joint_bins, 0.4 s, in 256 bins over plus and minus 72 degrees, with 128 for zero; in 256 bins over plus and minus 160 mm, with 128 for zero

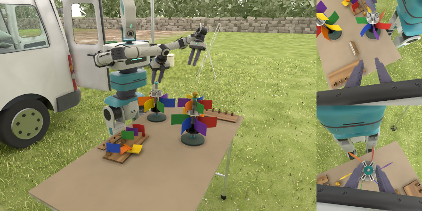R joints 105 14 -94 93 -50 86 -85, 322 27 1070, -40 13 -91, 31 95 0, 42. L joints 115 74 -89 94 -57 104 -63, 399 340 1159, -3 -42 -91, -100 5 1, 38. Torso joints 403. Base. Camera 1439 -1085 1527, -65 66 -38, 71 70 -1

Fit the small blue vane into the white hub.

129 131 129 119 129 135 123 85 128 128 128 128 128 128 128 75 128 128 128 128
